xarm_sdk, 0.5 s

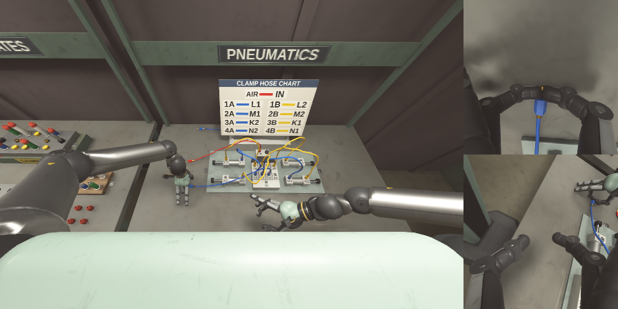R 231 -121 185, -6 76 -64, 85 38 37, 29, tips 0 -24 144, 23 102 129, 0 23 147, -23 54 150. L 435 244 2, -7 2 -100, 99 -8 -7, 0, tips 0 10 128, 23 -97 134, 0 -6 129, -23 -100 131. Base. Head 0 57. Camera 124 -1 817, 54 0 -84, 0 -100 0
right.set_servo_cartesian([230.9, -120.9, 185.3, 150.1, -42.1, 135.4])
right.set_gripper_position(198)
right.move_thumb(0.0, -23.9, 144.4)
right.move_index(23.0, 102.4, 129.5)
right.move_middle(0.0, 23.2, 147.1)
right.move_ring(-23.0, 53.5, 150.4)
left.set_servo_cartesian([435.2, 243.7, 1.9, -175.8, -0.7, 85.6])
left.set_gripper_position(0)
left.move_thumb(0.0, 10.5, 128.2)
left.move_index(23.0, -97.4, 133.7)
left.move_middle(0.0, -5.8, 129.2)
left.move_ring(-23.0, -99.9, 131.2)
base.move(0.0, 0.0, 0.0)
head.move(0.0, 57.2)

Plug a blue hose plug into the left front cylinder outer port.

right.set_servo_cartesian([232.1, -98.4, 182.5, 150.1, -42.1, 135.4])
right.set_gripper_position(200)
right.move_thumb(0.0, -23.7, 144.0)
right.move_index(23.0, 101.6, 129.4)
right.move_middle(0.0, 23.1, 147.1)
right.move_ring(-23.0, 40.3, 147.4)
left.set_servo_cartesian([419.0, 230.9, 34.1, -176.6, 0.7, 87.1])
left.move_thumb(0.0, -3.4, 119.3)
left.move_index(23.0, -91.1, 138.3)
left.move_middle(0.0, 14.9, 114.7)
left.move_ring(-23.0, -87.9, 140.0)
